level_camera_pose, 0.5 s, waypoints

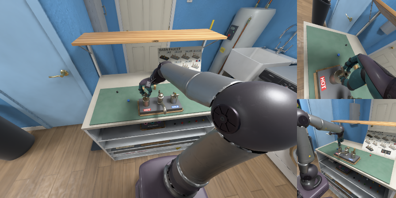R -19 439 469, 0 100 0, -79 0 61, 25, tips 15 26 124, 23 67 125, 7 67 125, -10 43 56, -22 42 51. Base. Head -7 46. Camera 580, 0 72 70, 100 0 0
R495610367500600500421500561025t500500500i500500500m500500500r500500500l500500500 B500500500 E500500

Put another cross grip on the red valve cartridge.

R495610367500600500423500564011t501517495i500492498m499492497
